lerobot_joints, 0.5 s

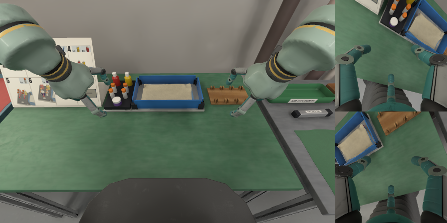R joints 114 56 -96 133 -124 98 17, 445 -223 220, 43 7 -90, -77 -50 -40, 100, tips 0 -58 147, 50 29 147, -50 29 147. L joints 111 55 -92 133 -126 102 17, 446 218 220, 42 -6 -90, 77 -50 39, 100, tips 0 58 147, 50 -29 147, -50 -29 146. Torso joints 354. Base. Head 0 48. Camera 104 0 537, 67 0 -75, 0 -100 0
{"right_j1.pos": 114.3, "right_j2.pos": 56.0, "right_j3.pos": -96.2, "right_j4.pos": 133.5, "right_j5.pos": -124.5, "right_j6.pos": 98.0, "right_j7.pos": 17.5, "right_grip.pos": 70, "right_thumb_x.pos": 0.0, "right_thumb_y.pos": -58.1, "right_thumb_z.pos": 147.1, "right_index_x.pos": 50.1, "right_index_y.pos": 29.2, "right_index_z.pos": 146.8, "right_middle_x.pos": -50.0, "right_middle_y.pos": 28.8, "right_middle_z.pos": 146.9, "left_j1.pos": 110.7, "left_j2.pos": 55.0, "left_j3.pos": -91.6, "left_j4.pos": 133.2, "left_j5.pos": -126.3, "left_j6.pos": 101.7, "left_j7.pos": 16.6, "left_grip.pos": 70, "left_thumb_x.pos": 0.0, "left_thumb_y.pos": 57.6, "left_thumb_z.pos": 146.9, "left_index_x.pos": 50.2, "left_index_y.pos": -28.9, "left_index_z.pos": 146.8, "left_middle_x.pos": -50.4, "left_middle_y.pos": -28.9, "left_middle_z.pos": 146.5, "t1.pos": 354.4, "forward.pos": 0.0, "left.pos": 0.0, "turn_left.pos": 0.0, "pan.pos": -0.1, "tilt.pos": 48.0}

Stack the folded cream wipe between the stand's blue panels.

{"right_j1.pos": 114.2, "right_j2.pos": 55.8, "right_j3.pos": -96.2, "right_j4.pos": 133.3, "right_j5.pos": -124.5, "right_j6.pos": 98.0, "right_j7.pos": 17.5, "right_grip.pos": 71, "right_thumb_x.pos": 0.0, "right_thumb_y.pos": -58.3, "right_thumb_z.pos": 147.0, "right_index_x.pos": 50.4, "right_index_y.pos": 29.5, "right_index_z.pos": 146.8, "right_middle_x.pos": -50.4, "right_middle_y.pos": 28.6, "right_middle_z.pos": 146.7, "left_j1.pos": 110.6, "left_j2.pos": 54.9, "left_j3.pos": -91.6, "left_j4.pos": 132.9, "left_j5.pos": -126.3, "left_j6.pos": 101.6, "left_j7.pos": 16.4, "left_grip.pos": 70, "left_thumb_x.pos": 0.0, "left_thumb_y.pos": 57.8, "left_thumb_z.pos": 146.9, "left_index_x.pos": 50.6, "left_index_y.pos": -28.6, "left_index_z.pos": 146.5, "left_middle_x.pos": -50.7, "left_middle_y.pos": -28.6, "left_middle_z.pos": 147.1, "t1.pos": 354.4, "forward.pos": 0.0, "left.pos": -0.1, "turn_left.pos": 0.0, "pan.pos": 0.0, "tilt.pos": 48.0}
